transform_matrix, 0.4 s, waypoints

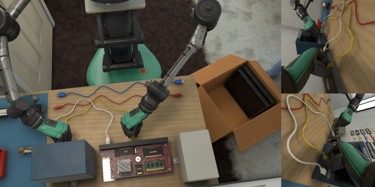R 673 -255 56, 58 2 -81, 4 100 5, 2, tips 15 35 125, 16 58 124, 6 45 62, -10 43 56, -22 42 50. L 670 9 57, 59 -2 -81, -3 100 -5, 2, tips 15 -34 124, 16 -57 125, 7 -45 63, -10 -43 56, -22 -42 51. Base. Camera 883 12 1004, -37 5 -93, 13 99 0
right matrix: -0.812 0.037 0.582 0.673 0.061 0.998 0.021 -0.255 -0.580 0.053 -0.813 0.056; gripper: 0.002; thumb: 0.015 0.035 0.125; index: 0.016 0.058 0.124; middle: 0.006 0.045 0.062; ring: -0.010 0.043 0.056; little: -0.022 0.042 0.050
left matrix: -0.807 -0.034 0.590 0.670 -0.056 0.998 -0.019 0.009 -0.589 -0.048 -0.807 0.057; gripper: 0.002; thumb: 0.015 -0.034 0.124; index: 0.016 -0.057 0.125; middle: 0.007 -0.045 0.063; ring: -0.010 -0.043 0.056; little: -0.022 -0.042 0.051
base: 0.000 0.000 0.000

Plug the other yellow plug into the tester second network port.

right matrix: -0.810 0.041 0.586 0.682 0.064 0.998 0.018 -0.256 -0.584 0.052 -0.810 0.054; gripper: 0.000; thumb: 0.017 0.065 0.111; index: 0.022 0.031 0.111; middle: 0.006 0.045 0.063; ring: -0.010 0.044 0.056
left matrix: -0.805 -0.038 0.593 0.680 -0.059 0.998 -0.017 0.011 -0.591 -0.049 -0.805 0.053; gripper: 0.000; thumb: 0.017 -0.064 0.111; index: 0.022 -0.029 0.111; ring: -0.010 -0.044 0.056; little: -0.021 -0.042 0.051
